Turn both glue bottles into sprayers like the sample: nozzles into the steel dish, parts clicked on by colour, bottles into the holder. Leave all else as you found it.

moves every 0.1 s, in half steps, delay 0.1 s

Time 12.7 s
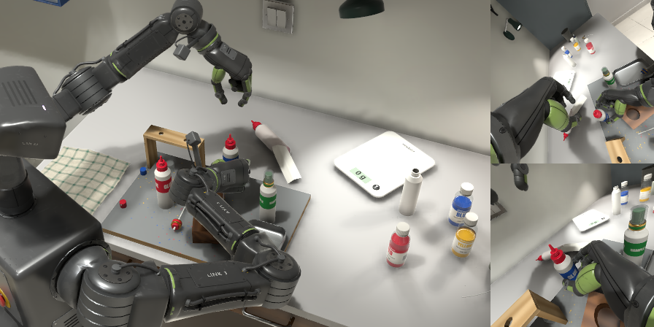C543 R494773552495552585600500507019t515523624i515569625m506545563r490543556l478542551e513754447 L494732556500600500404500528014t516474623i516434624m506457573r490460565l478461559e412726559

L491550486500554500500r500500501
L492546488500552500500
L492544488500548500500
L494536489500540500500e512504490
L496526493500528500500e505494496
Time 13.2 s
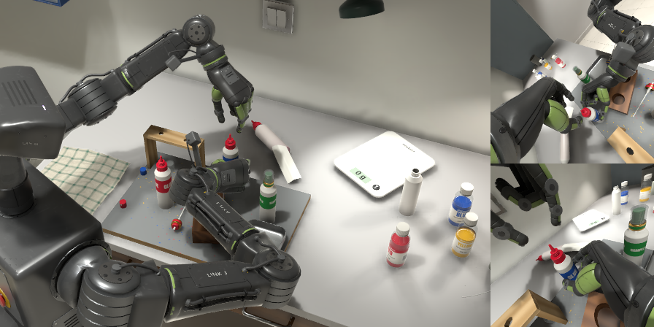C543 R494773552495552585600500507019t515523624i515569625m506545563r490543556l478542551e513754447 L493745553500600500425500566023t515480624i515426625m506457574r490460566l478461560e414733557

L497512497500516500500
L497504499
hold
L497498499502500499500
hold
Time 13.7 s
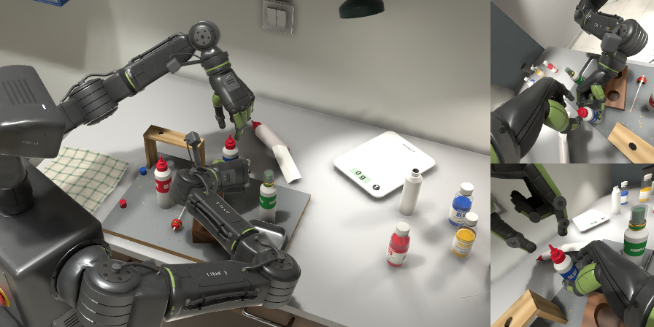C543 R494773552495552585600500507019t515523624i515569625m506545563r490543556l478542551e513754447 L493749553500600500435500576023t515480624i515426625m506457574r490460566l478461560e415732556

L497498499500500500500
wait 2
L500504500
L498512501
L498522501
L499528503497500499500t500495500i500504500
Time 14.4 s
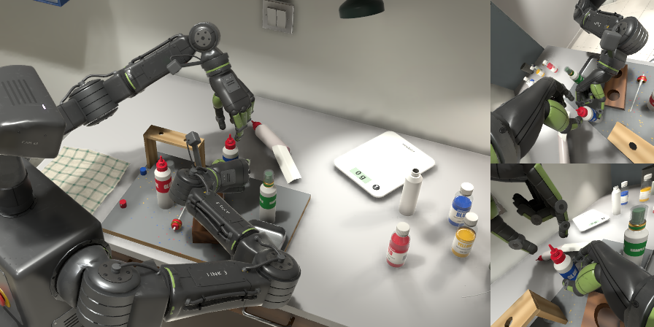C543 R494773552495552585600500507019t515523624i515569625m506545563r490543556l478542551e513754447 L493750553500600500436500576023t515480624i515426625m506457574r490460566l478461560e415733556

L499528503
L498526501t500495500i500504500
L497518499t500496500i500504500
L497512499t500497500i500504500
Lt500497500i500504500
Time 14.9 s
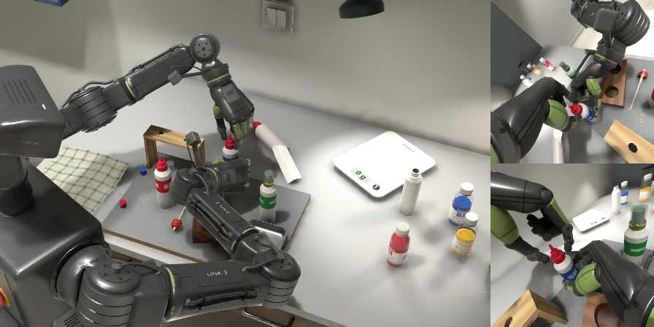C543 R494773552495552585600500507019t515523624i515569625m506545563r490543556l478542551e513754447 L493758553500600499436501577016t515474624i515430625m506457574r490460566l478461560e414738557

Lt500496500i500504500
Li500504500
L497498499500498500500t499500500i499500500
L497498499500492500500t500493498i501507498m500500499r500500499l501500499
L497498499500484500500t501485495i502515495m500500497r500500497l501500497
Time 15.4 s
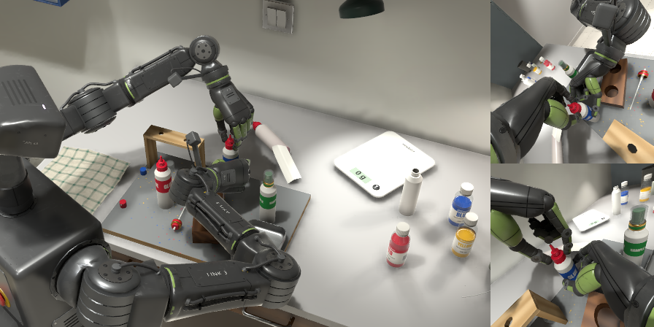C543 R494773552495552585600500507019t515523624i515569625m506545563r490543556l478542551e513754447 L493759553500600499435501576011t515472625i515434626m506457574r490460566l478461560e413739557

L500498500500470500500t502479493i503520493
L500496500500454500500m500500497r500500497l501500497
Rt501519495i503480494 L498496501500436500500t504480493i503520493m500500497r500500497l501500497
L497496499500422500500m500500497
L498496501501412502500t507486496i501512496m500500497r500500497l500500498e467512517
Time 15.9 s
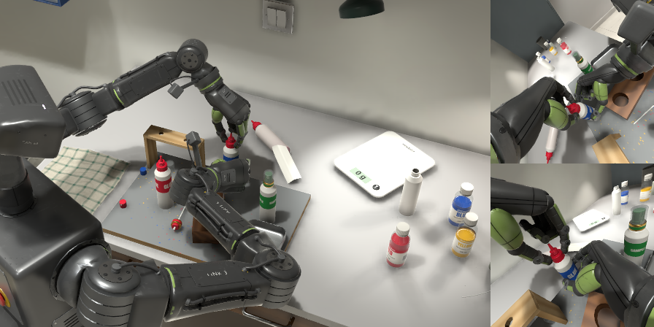C543 R494773552494552585600500507019t515524624i515570625m506545563r490543556l478542551e513753447 L493759554500600499409500542008t511470624i516436625m506456570r490460561l479461555e407744560

L500498500501404502500t509484495i501514495m500500497r500499497l500500498
L499496498500400500500t511481494i501516495m500500497l500500498
L499496498500400500500t511478493i502517494m500500497r500499498l500499498
L500496500500402500500t507478493m500500497r500499498
L500496500500402500500t502480493m500499498l500499499
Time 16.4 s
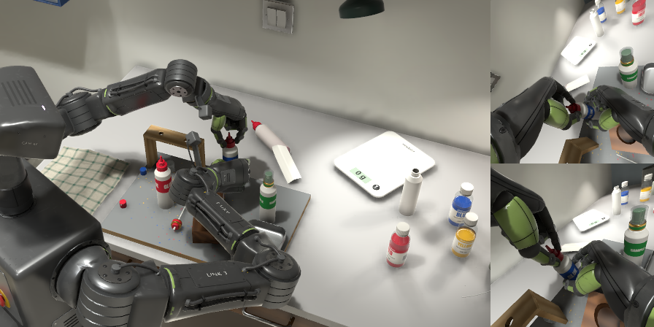C543 R494773552494552585600500507019t514524624i516570625m506545563r490543556l478542551e513754447 L492759554500600499407500463008t517469624i515436625m506456565r490459558l479460553e404745562

L499496498499402503500t500481494m500499498r499499499l500499499e550460474
L499496496499402503500e548422479
L497496499501400502500e548412472
Re500502500 L496496501501402502500r500498499l500499499e552416458
L497496499501408502500e553422448
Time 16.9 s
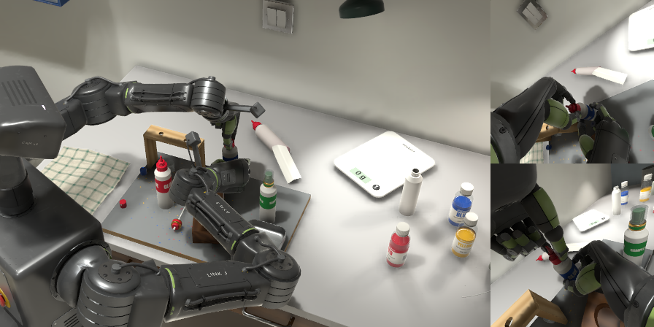C543 R494773552495552585600499507019t514523624i516569625m506545563r490543556l478542551e513754447 L492759554500600499483499401008t518469624i516436625m506455563r490458557l478459551e417731555

R499498498 L497496499501416502500t500483494i502516494e545424444
Rt504519495 L496494501502436499500t500481493i502518493e533440452
L496494501501458497500e521466468
L496498499500480500500i503518494
hold
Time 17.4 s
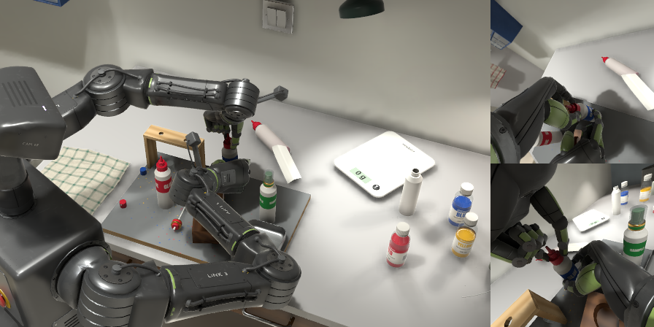C543 R494773552495552585600499507019t514523624i516569625m506545563r490543556l478542551e513754447 L492758554500600499542499409008t517469624i515437625m506455563r490457556l478458551e427715543

Ri502482495 Lt500484495i503515496
Lt499486496i502514496
Lt500484495i503517495
L501498497t500483494i502518493
L503498497t500487496i502513496
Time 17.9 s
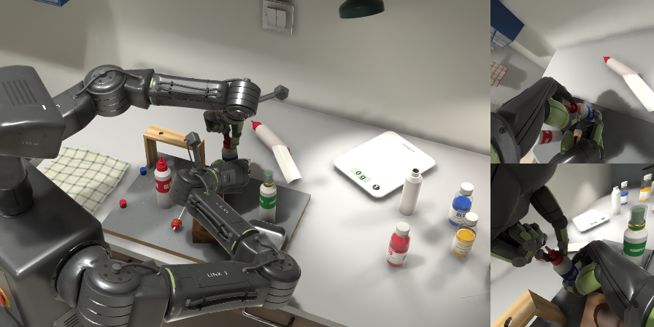C543 R494773552495552585600499507019t515523624i516569625m506545563r490543556l478542551e513754447 L492758554500600499542499409008t517469624i516436625m506455562r490457556l478458551e428714543

Lt500496499i500504499
Lt500501500i500498500
Lt500503500i500496500
Lt500505500i500495500
Lt499506500i500494500m500501505r500502503l501502504
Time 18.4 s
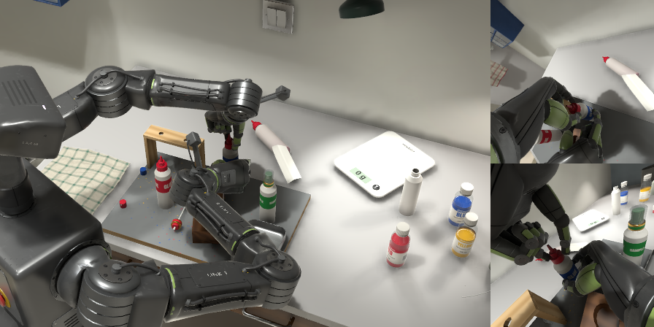C543 R494773552495552585600500506019t515523624i516569625m506545563r490543556l478542551e513754447 L493758553500600499542499409013t517472624i515433625m506455562r490457556l478458551e428715542

Li500497500m500502507r500504505l500501503
L500498500m500501509r500501505l501502506
Lt499501500m500500506r500500503l500501503
L497500499500508500500m500499504r500500502
L496500499500522500500r500500502l500500502e483492518
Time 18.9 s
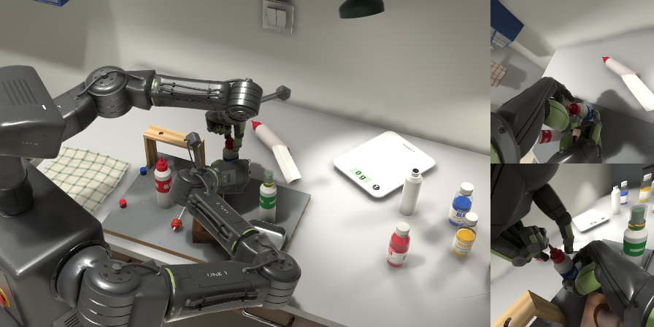C543 R494773552495552585600500506019t515523624i516569625m506545563r490543556l478542551e513754447 L493758553500600499542499409019t516477624i515429625m506457572r490459561l478460556e429714542

L494500500501548497500m500500502r500500502e467472536
L494502500502572499500m500500501r500500502
L494502500500590500500r500500502l501500502
L498500501500598500500r500500502
L498498501500602500500
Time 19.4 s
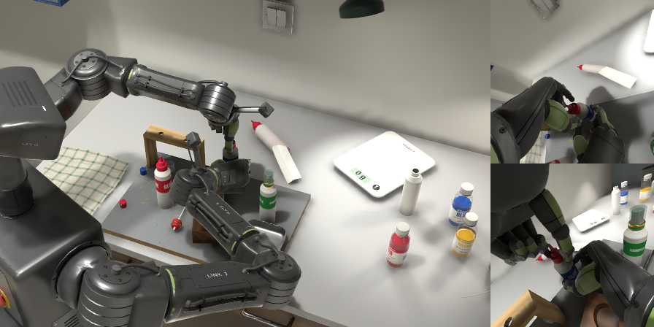C543 R494773552495552585600500507019t515523624i516569625m506545563r490543556l478542551e513754447 L493759553500600500481500402020t515477624i515429625m506457574r490459565l479461559e417711552

L499498498500604500500r500501501
L499498498499606498500
L497498499497604499500e439524538
L497498499498596501500
L500496500500590500500
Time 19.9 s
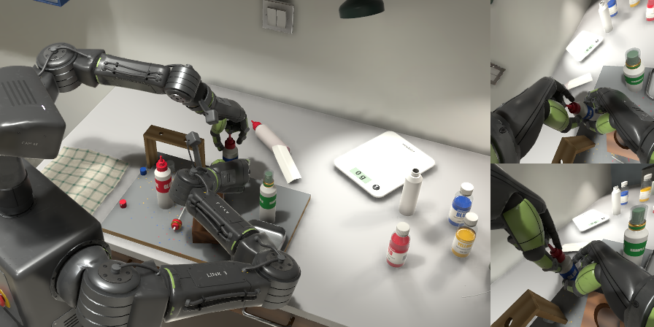C543 R494773552495552585600500507019t515523624i516569625m506545563r490543556l478542551e513754447 L492759553500600501408500461020t515477624i515429625m506457574r490460566l479461560e398715566

L500498500500588500500
L500498500499586498500
L499498498499588498500t500496500i500504500
L497498497500592500500
L497498497500586500500t500496500i500504500
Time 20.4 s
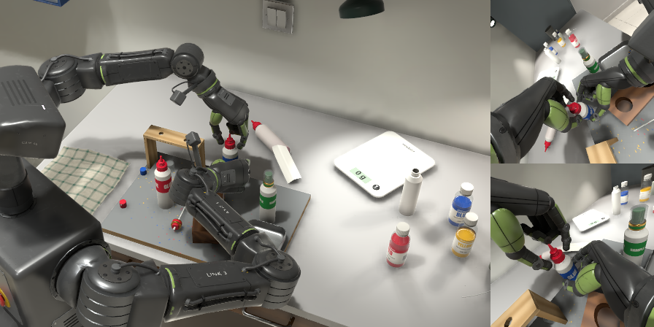C543 R494773552495552585600500507019t515523624i516569625m506545563r490543556l478542551e513754447 L493759553500600500409500542017t515476624i515431625m506457574r490460566l479461560e397724567

L499498496500566500500t500496500i500504500
L499498496502542499500i500504500
L497498499502520499500t500497500i500504500
L497498499500502500500t500499500i500501500
L498498501500482500500t500493498i501507498m500500499r500500499l500500499e486494509
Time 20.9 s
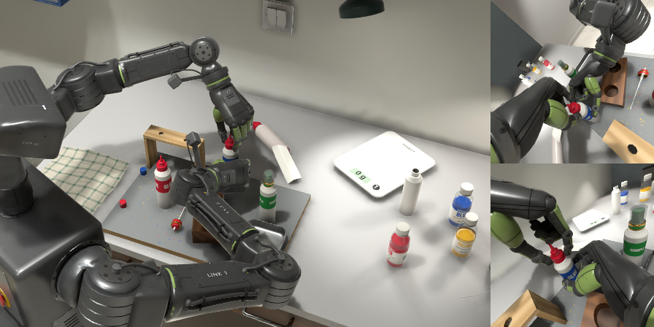C543 R494773552495552585600500507019t516523624i516569625m506545563r490543556l478542551e513754447 L493759553501600500435500576011t515472624i515434626m506457574r490460566l479461560e408727562

L498500501502462499500t501487496i502513496m500500497r500500497l500500497
L498498501502438499500t501484495i502516495
L499498498500420500500m500500497r500500497l501500497
L499498498500414500500t502484496i502516495m500500497r500500497l501499498e455470518
L499496498500414500500m500500497l501499498
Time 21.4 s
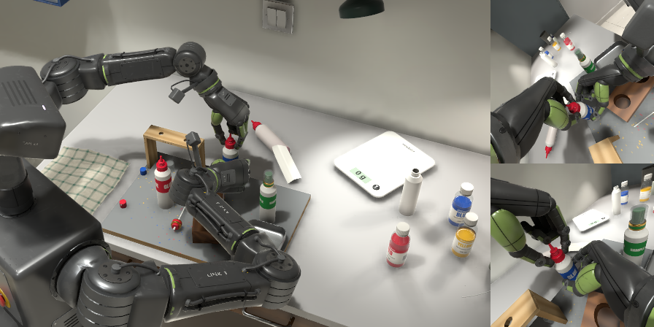C543 R494773552495552585600500507019t516523624i516569625m506545563r490543556l478542551e513754447 L493759553500600501406500534009t515470624i516436625m506457570r490460562l479460556e398724567

L499496498499414498500t502484495m500500497r500500497l500500498
L499498498499412498500e505486496
L499498498498408501500m500500497r500499497l500500498
L500498500498402501500
L500498500500398500500m500500497r500499498l500499498
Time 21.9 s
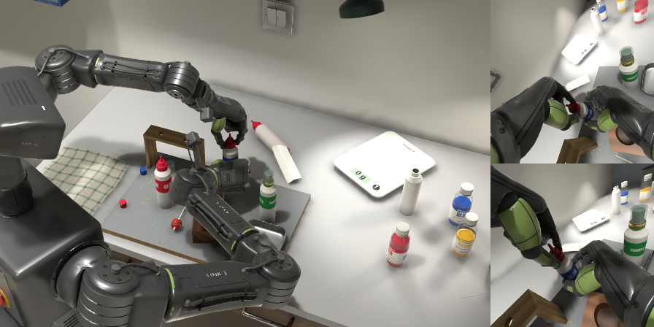C543 R494773552495552585600500507019t515523624i516569625m506545563r490543556l478542551e513754447 L493759553500600500412500453009t515470624i516436625m507457566r490460558l479460553e397717566

L499498498500396500500
L499498498500396500500e577474444
L497498499500396500500m500499499r499499499l500499499
L497498497501400502500e575488432
L497500497501406502500e570492430
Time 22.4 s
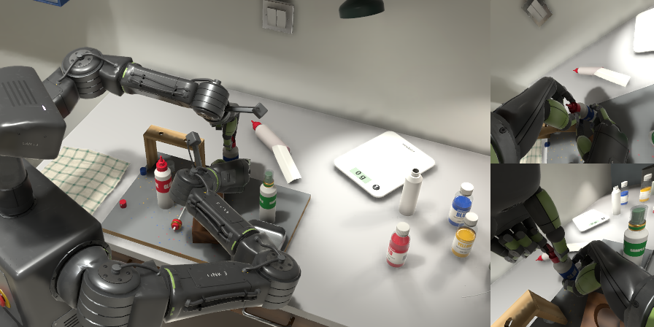C543 R494773552495552585600500507019t515523624i516569625m506545563r490543556l478542551e513754447 L493759554501600500489500401009t515470624i516436625m507456563r490459557l478459551e414712555

L497496497500420500500t503485495r500498499
L497496497500444500500
L496498499500468500500
hold
hold
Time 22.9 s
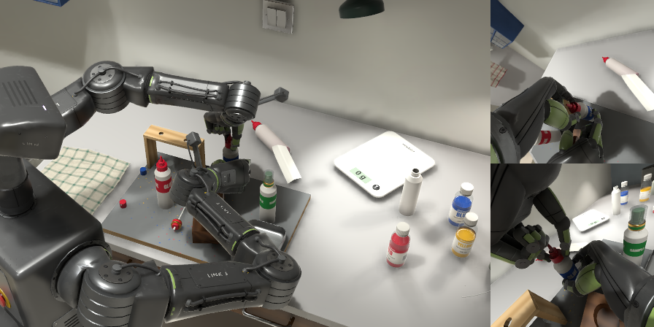C543 R494773552495552585600500507019t515523624i516569625m506545563r490543556l478542551e513754447 L492759553501600501542500409009t516470624i516436625m507456563r490457556l478458551e427712542

hold
L497498499500500500500
hold
L494498502
L493498504t501488497i502512497
L492498502t500496499i500504499
Lt500501500i500499500
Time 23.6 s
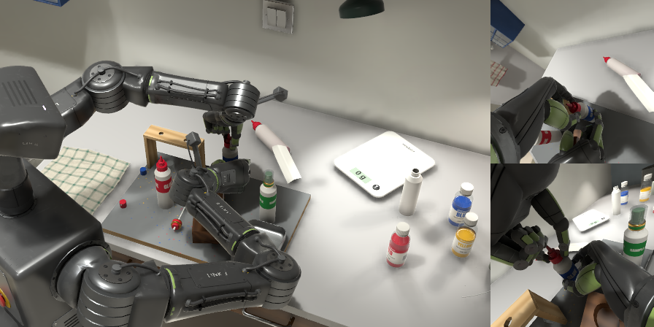C543 R494773552495552585600500507019t515523624i516569625m506545563r490543556l478542551e513754447 L492759554501600500542500409010t516470624i516436625m507456563r490457556l478458551e427712543

Lt500503500i500497500
Lt500504500i500495500
L498498501
R497498499501500502500 Lt500502500i500498500
hold
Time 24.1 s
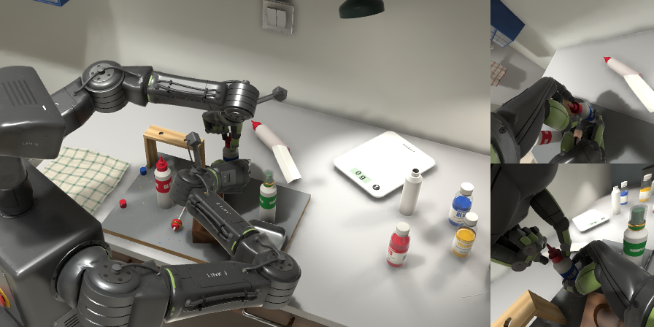C543 R494773552495552585600500506019t515523624i516569625m506545563r490543556l478542551e513754447 L492759554501600500542500409017t516475624i516431625m507456563r490457556l478458551e427712543

L497498499500502500500
L499498498500508500500e496492501
L500498500500520500500e488488510
R498496501 L502496499500546500500e472472524
L502496499500572500500t500501500m500500502r500501501l500501501
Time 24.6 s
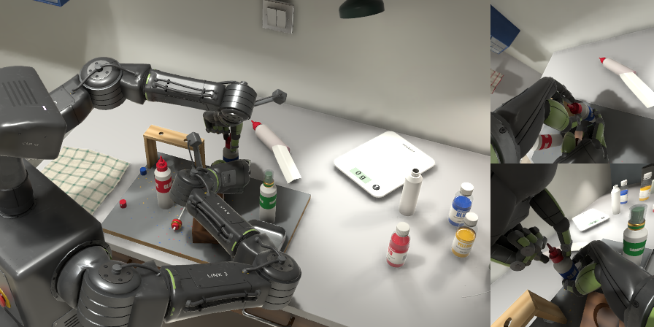C543 R494773551494552585600500507019t516523624i516569625m506545563r490543556l478542551e513754447 L492759554500600500531500405017t516475624i516430625m507456563r490457556l478458551e426711544

L499498498500590500500m500501503r500501502
L499498498500600500500t499501500i499499500m500501506r500500504l500500503
L500496500500604500500t499501500m500500506r500501503l501501503
L500498500498604501500m500500506r500502507l501503504
L499498498498604501500m500500505l501502504e428522550
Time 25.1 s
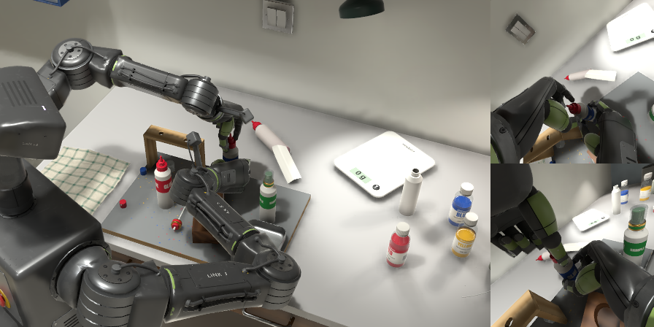C543 R494773552494552585600500507019t516523624i516569625m506545563r490543556l478542551e513754447 L493759554500600501445500417018t515476624i515430625m507456570r490458560l478460554e409708558

L497498499499604498500m500500502r500501505l500501504
L499496498499596498500m500500502l500499503
L499500498500590500500l501500502
L500498500500586500500l501500501
L498498501500584500500
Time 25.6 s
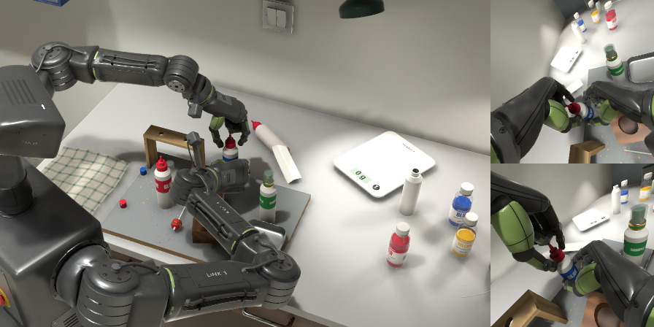C543 R494773552494552585600500507019t516523624i516569625m506545563r490543556l478542551e513754447 L493759553500600501400500493019t515477624i515429625m507457574r490460566l479461559e395715567

L497498499500586500500t500496501i500505500
L499500496500590500500e543526482
L499498496500588500500t500496500i500506500
L499496496499568498500t500495500i501506500
L497500497499544498500t500495500i501506500
